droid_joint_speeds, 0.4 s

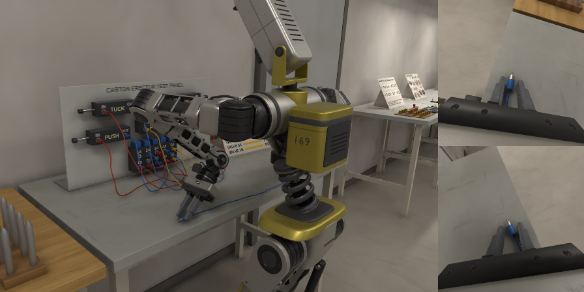R joints 72 75 -115 130 43 -106 163, 242 -432 19, -9 -70 -71, -99 13 0, 28. L joints 94 13 -137 125 -95 92 25, 242 226 17, -3 71 -70, 100 4 0, 24. Torso joints 443. Base. Camera -539 887 526, 67 -69 -27, -72 -70 2

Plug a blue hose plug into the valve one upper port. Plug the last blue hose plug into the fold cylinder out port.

[-0.01, -0.01, 0.00, -0.01, 0.00, 0.00, 0.01, 0.75, -0.01, 0.00, -0.01, -0.01, 0.00, 0.00, 0.00, 0.78, -0.001, 0.000, 0.000, 0.000]
